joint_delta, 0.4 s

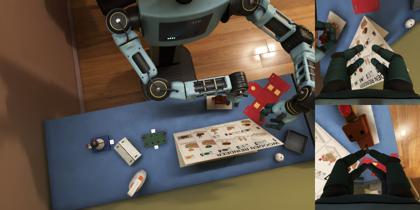R joints 70 -15 -84 74 61 -81 -63, 386 217 848, 13 23 -96, -87 50 1, 6, tips 19 -11 131, 19 11 132, -19 7 131, -19 -6 131. L joints 56 54 -35 98 -101 102 64, 516 285 970, 16 -22 -96, 86 51 3, 17, tips 18 17 131, 19 -16 131, -19 -17 131, -19 16 131. Torso joints 643. Base. Camera 529 -186 1869, -18 4 -98, 19 98 0

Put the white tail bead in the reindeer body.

R498501498498498504498495t500505498i500493497m500497499r500503499 L500500500500500500500499i500500500m500500500r500501500
